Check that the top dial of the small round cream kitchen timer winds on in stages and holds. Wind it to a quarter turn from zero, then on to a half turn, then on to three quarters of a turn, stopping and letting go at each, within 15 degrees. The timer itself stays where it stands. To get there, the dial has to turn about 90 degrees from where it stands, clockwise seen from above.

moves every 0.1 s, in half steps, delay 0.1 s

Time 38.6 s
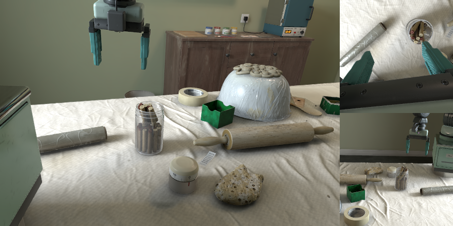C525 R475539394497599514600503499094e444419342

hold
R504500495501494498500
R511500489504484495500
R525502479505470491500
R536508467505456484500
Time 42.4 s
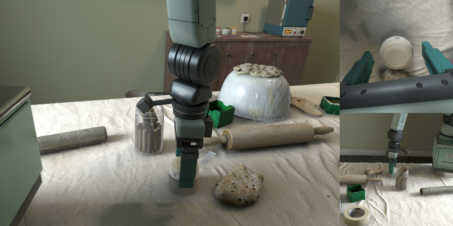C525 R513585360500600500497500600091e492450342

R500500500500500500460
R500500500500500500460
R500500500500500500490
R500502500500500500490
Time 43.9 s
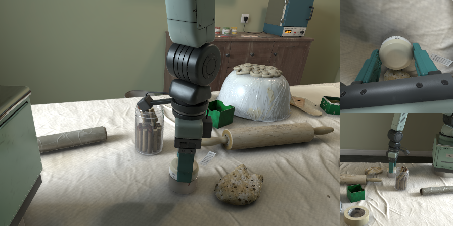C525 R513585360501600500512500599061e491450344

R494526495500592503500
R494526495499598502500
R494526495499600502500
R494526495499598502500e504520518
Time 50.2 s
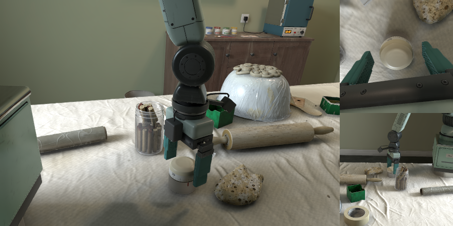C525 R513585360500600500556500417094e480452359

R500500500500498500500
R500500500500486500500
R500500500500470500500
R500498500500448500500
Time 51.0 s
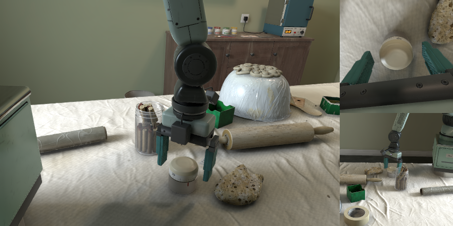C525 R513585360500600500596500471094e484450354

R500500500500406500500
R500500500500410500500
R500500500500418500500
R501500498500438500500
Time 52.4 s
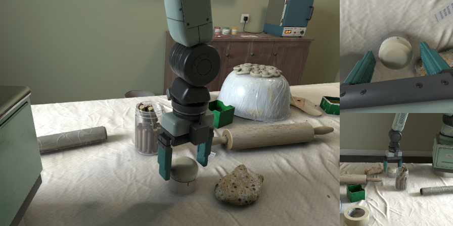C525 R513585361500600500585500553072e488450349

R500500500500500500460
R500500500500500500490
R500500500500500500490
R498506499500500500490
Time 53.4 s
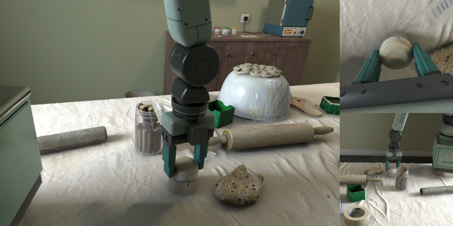C525 R513585361501600500594499533061e487450350

R494526495499592502500
R494526495499596502500
R494526495499598502500e502522520
R494526495499596502500e504522518
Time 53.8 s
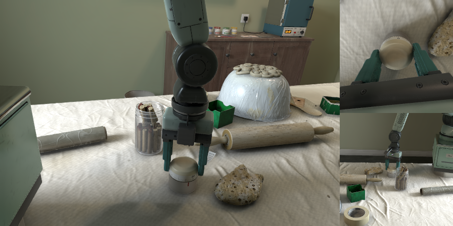C525 R513585361501600500595499468061e484451355

R494526495500592503500e500524523
R494526495500576503500e500524523
R492526497499556502500
R494518495499534502500
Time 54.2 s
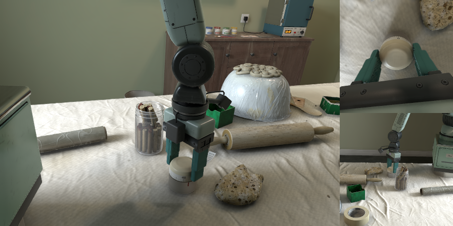C525 R513585360501600500561500421061e481452359

R497506498
R498500499
hold
hold
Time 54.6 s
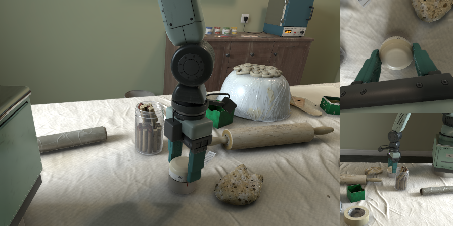C525 R513585360500600500553500415061e480452360

R500500500500500500533
hold
hold
hold
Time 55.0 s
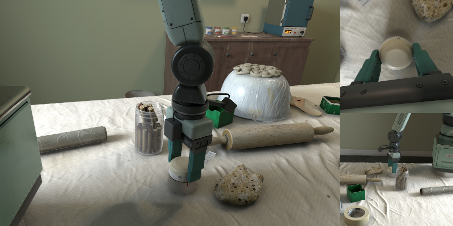C525 R513585360500600500553500415076e480452360

hold
hold
R500498500
R500492500
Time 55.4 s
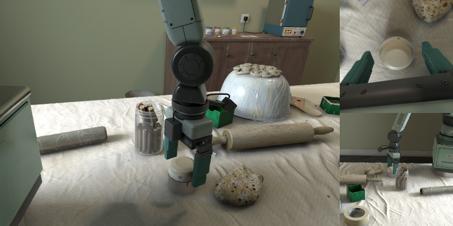C525 R513585360500600500553500415094e480452360

R500482500
R498468499502500497500
R494454498506500492500
R489440494508500486500
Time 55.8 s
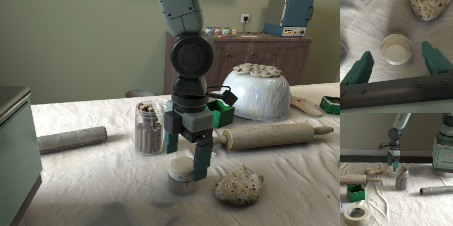C525 R512579360503600502553500415094e477446357

R486432492512500481500
R486432492513500480500
R487438490513500480500
R487448490511500483500
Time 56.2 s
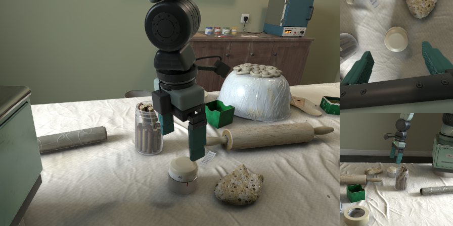C525 R509564358519598512553500415094e474431340

R491462493508502486500
R494480498506500492500
hold
hold
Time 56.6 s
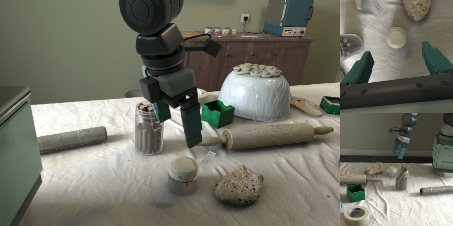C525 R508560357523596515553501415094e475427328

hold
hold
hold
hold
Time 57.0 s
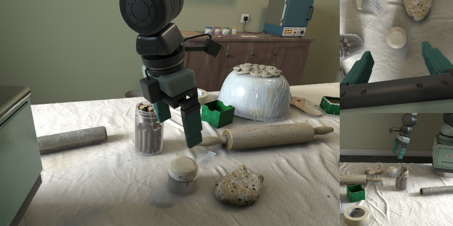C525 R508560357523596515553501415094e475427328

hold
hold
hold
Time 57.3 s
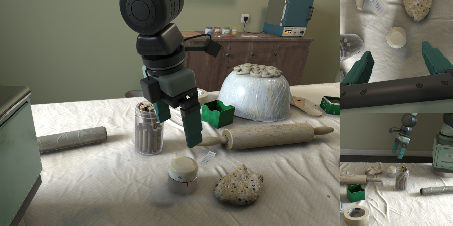C525 R508560357523596515553501415094e475427328

hold
hold
hold
hold
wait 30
done
